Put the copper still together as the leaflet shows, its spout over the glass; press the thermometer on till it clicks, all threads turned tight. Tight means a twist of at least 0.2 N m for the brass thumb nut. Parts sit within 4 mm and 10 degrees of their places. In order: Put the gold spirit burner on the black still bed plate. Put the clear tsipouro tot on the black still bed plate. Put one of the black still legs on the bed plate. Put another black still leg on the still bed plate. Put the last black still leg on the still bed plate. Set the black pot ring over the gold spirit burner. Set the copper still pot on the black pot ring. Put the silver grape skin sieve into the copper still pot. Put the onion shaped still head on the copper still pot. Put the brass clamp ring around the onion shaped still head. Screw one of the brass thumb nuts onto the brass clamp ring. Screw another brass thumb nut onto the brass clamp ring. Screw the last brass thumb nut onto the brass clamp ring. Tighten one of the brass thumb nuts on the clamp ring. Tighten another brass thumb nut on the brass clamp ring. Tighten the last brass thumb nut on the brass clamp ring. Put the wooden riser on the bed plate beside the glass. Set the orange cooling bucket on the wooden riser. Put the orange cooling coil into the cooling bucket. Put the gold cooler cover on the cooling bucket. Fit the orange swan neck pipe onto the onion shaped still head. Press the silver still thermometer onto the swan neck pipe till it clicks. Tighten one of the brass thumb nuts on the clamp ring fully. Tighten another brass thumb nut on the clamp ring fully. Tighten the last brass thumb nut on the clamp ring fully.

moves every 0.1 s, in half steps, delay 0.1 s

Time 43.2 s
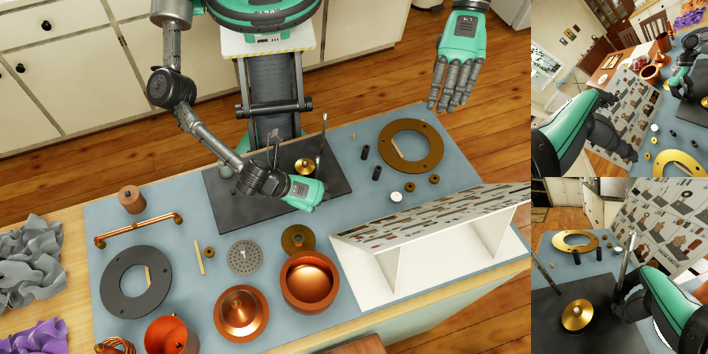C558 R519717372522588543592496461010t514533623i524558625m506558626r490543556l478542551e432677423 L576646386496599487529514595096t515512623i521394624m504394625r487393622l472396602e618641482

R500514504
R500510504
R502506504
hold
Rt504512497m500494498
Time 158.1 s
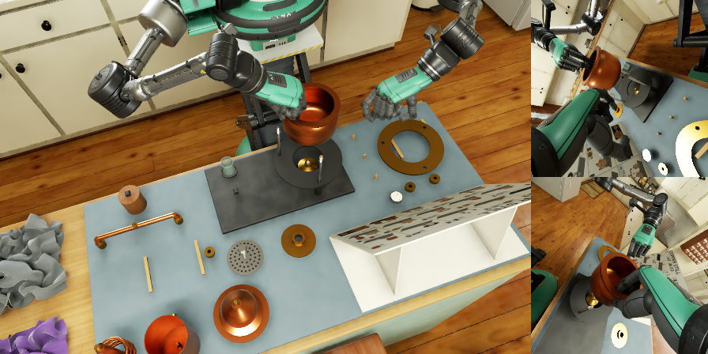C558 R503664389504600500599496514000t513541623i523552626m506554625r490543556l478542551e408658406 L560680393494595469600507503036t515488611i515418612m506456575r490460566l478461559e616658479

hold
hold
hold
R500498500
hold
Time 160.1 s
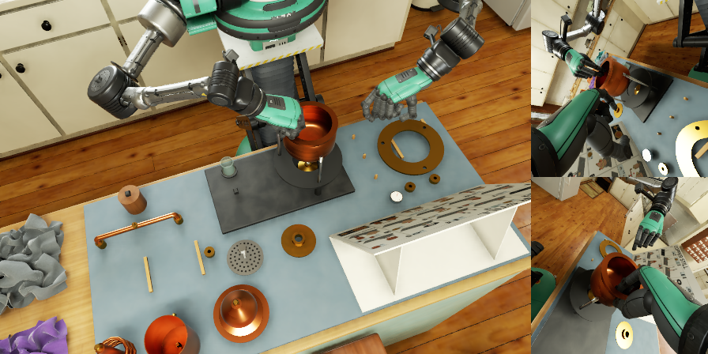C558 R502678386506600500599495514000t514541623i523552626m506554625r490543556l478542551e405663410 L560680393494595469600507503036t515488611i515418612m506456575r490460566l478461559e616658479

R500552502
R500540502
R500528500
R500516500
R500508500
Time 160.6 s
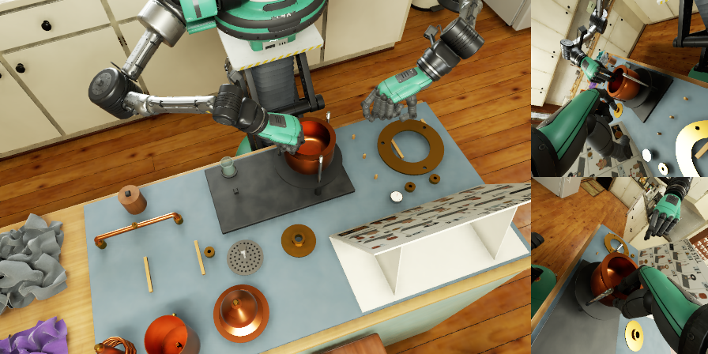C558 R502691386506600500599494514000t514541623i523552626m506554625r490543556l478542551e403667413 L560680393494595469600507503036t515488611i515418612m506456575r490460566l478461559e616658479

hold
Rt514546468m498472477
hold
R500500502
R500502502500500500500t511537479i495479489m498477484
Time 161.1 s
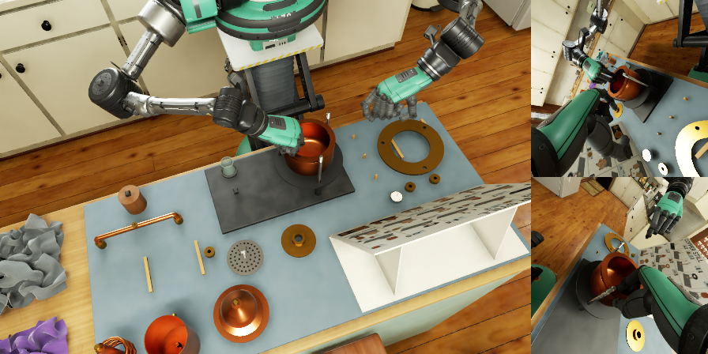C558 R502693386506600500599494514000t514541623i523552626m506554625r490543556l478542551e402668414 L560680393494595469600507503036t515488611i515418612m506456575r490460566l478461559e616658479

Rt504514495i498493497m499492495
Rt500499500i500501500m500501500
Rt500499500m500501500
Rt501498500i500501500m500501500
Rt501498500i500501500m500501500
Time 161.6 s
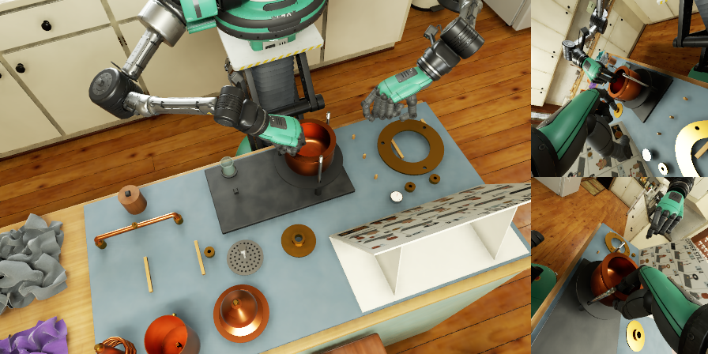C558 R502693386505600499599495514001t513539624i524555626m506556626r490543556l478542551e403668413 L560680393494595469600507503036t515488611i515418612m506456575r490460566l478461559e616658479

Rt501495500i500506499m500505499r500499501l500499501
Rt501488500i501514499m500512499r500499502
R500500500t501486500i500516499m500513499r500498506l501498505
Rt501490500i500510500m500509500r500499504l501499503
Rr500497504l501499506
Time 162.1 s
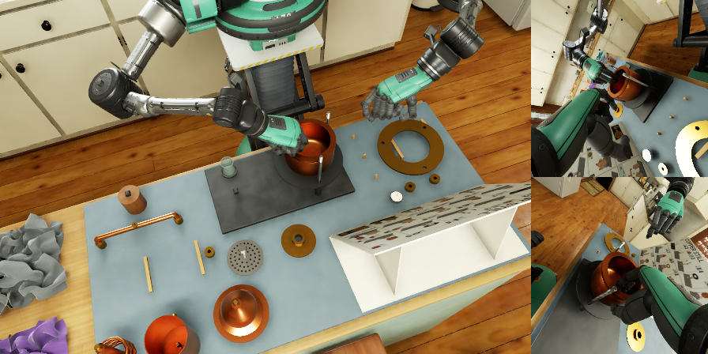C558 R502693386506600500599494514024t514528624i524567625m506567625r490542558l478541553e402668414 L560680393494595469600507503036t515488611i515418612m506456575r490460566l478461559e616658479

Rr500498503
Rr500499503l500499504
Rl500500502
Rr500500502
Rr500501502
hold
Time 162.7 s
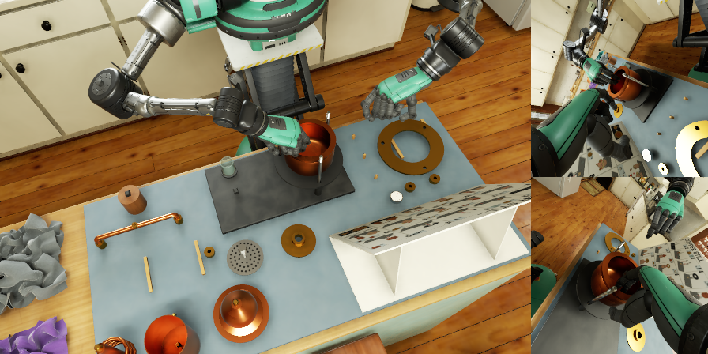C558 R502693386506600500599494514032t515523624i524570625m506570625r490539565l478539560e402668414 L560680393494595469600507503036t515488611i515418612m506456575r490460566l478461559e616658479

hold
Rt500497501i499505501m500496498
Rt500486502i497517502m499484487
Rt500474501i496528500m499475469
Rt500470498i494528497m500478460
Rt500478497i494518496m500486462
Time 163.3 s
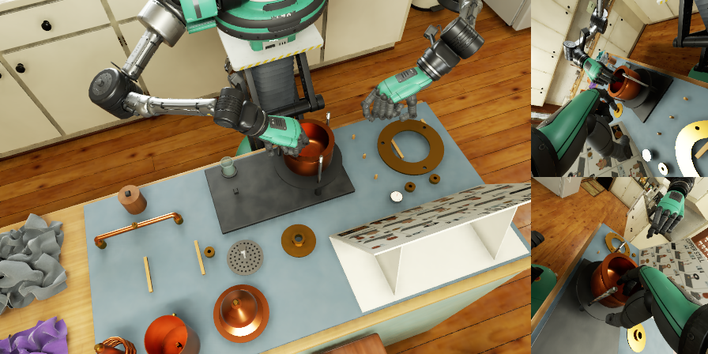C558 R502694387505600500599495514053t515504626i520593627m505554607r490540566l478539560e402668414 L560680393494595469600507503036t515488611i515418612m506456575r490460566l478461559e616658479

Rm501494475
hold
Rm501500497
hold
hold
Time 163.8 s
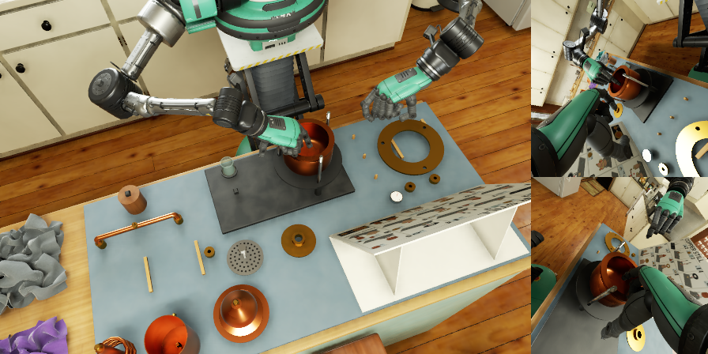C558 R502693386506600500599494514071t515488623i515605623m506544575r490540566l478539560e402668414 L559680393494595469600507503036t515488611i515418612m506456575r490460566l478461559e616658479

hold
hold
hold
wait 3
R500486500e500490496
R498470500e502484492
